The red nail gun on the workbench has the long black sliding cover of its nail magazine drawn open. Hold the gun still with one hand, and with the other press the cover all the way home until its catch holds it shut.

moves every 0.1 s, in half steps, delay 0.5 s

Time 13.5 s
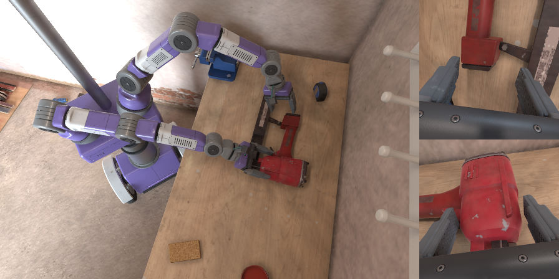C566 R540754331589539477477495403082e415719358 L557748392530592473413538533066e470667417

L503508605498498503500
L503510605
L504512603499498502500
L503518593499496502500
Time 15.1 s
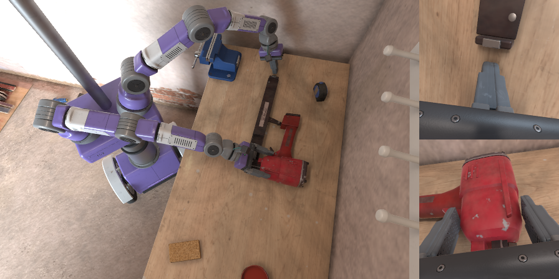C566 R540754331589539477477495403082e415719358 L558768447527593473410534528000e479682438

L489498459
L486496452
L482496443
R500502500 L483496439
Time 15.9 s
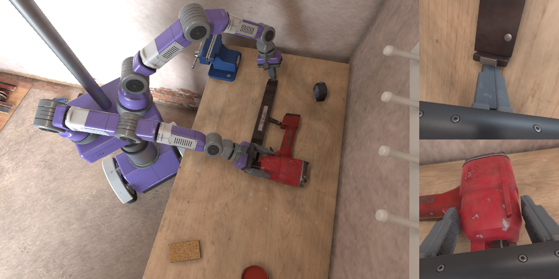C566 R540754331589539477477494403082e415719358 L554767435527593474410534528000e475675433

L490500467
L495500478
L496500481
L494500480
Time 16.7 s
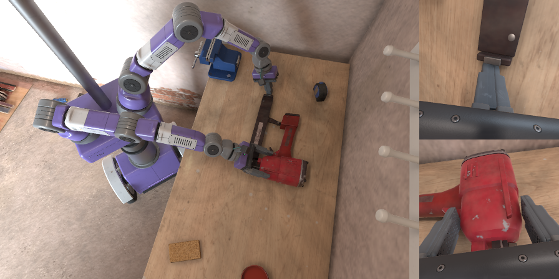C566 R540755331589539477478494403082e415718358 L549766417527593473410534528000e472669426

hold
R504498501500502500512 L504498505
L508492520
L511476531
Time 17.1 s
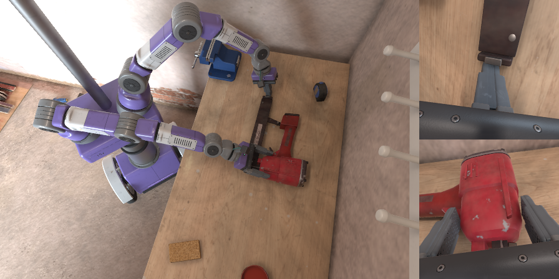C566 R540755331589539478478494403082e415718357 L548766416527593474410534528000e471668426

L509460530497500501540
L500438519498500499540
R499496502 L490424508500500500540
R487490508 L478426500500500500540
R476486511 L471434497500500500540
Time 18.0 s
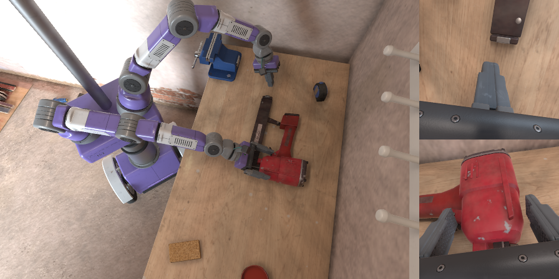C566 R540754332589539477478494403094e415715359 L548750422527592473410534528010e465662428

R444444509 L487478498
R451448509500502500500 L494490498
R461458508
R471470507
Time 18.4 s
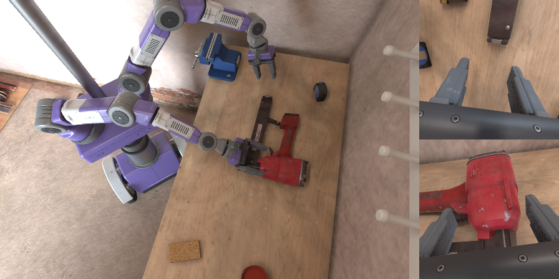C566 R532748334589539478478494403094e413697374 L541737421527592473411535528068e455655429

R481482504
hold
hold
hold
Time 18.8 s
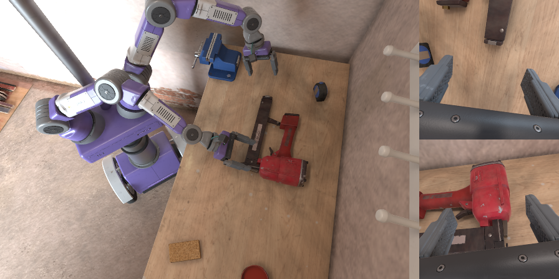C566 R520736336589539477477495403094e407683383 L538733421527593473410534528094e452653429

hold
hold
hold
hold
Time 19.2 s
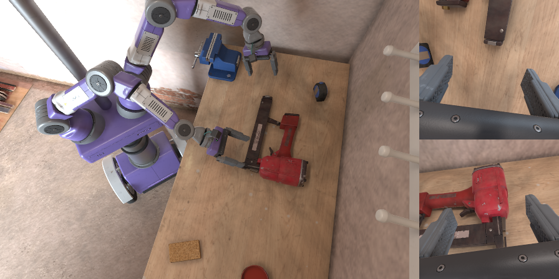C566 R517733337589539477477495403094e405680384 L538733421527593473410534528094e452654429

hold
hold
hold
hold
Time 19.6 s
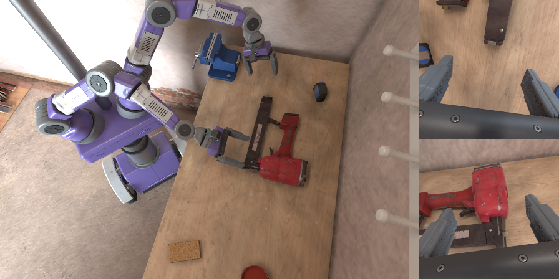C566 R517733336589539477477495403094e405680384 L538733421527593473410534528094e452654429

hold
hold
hold
hold
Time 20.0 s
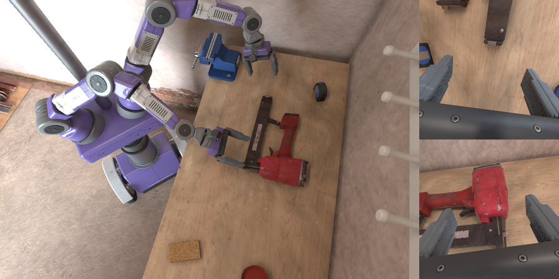C566 R517733336589539477477495403094e405680384 L538733421527593473410534528094e452654429

done
